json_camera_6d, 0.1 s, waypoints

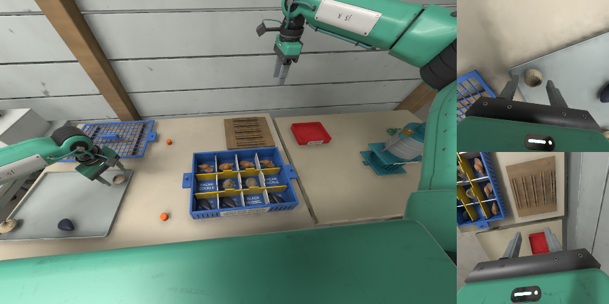R 188 -278 569, 0 61 79, -10 -79 61, 50. L -449 96 605, 0 61 79, -48 69 -54, 60. Base. Camera 581, 0 -61 -79
{"right": {"position": [0.188, -0.278, 0.569], "rotation": [-0.995, 0.076, -0.060, -0.097, -0.790, 0.605], "gripper": 0.050}, "left": {"position": [-0.449, 0.096, 0.605], "rotation": [0.878, 0.380, -0.292, -0.480, 0.694, -0.537], "gripper": 0.060}, "base": [0.000, 0.000, 0.000]}

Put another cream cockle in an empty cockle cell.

{"right": {"position": [0.189, -0.278, 0.570], "rotation": [-0.995, 0.076, -0.061, -0.097, -0.792, 0.602], "gripper": 0.050}, "left": {"position": [-0.448, 0.110, 0.623], "rotation": [0.877, 0.385, -0.286, -0.480, 0.692, -0.540], "gripper": 0.060}, "base": [0.000, 0.000, 0.000]}
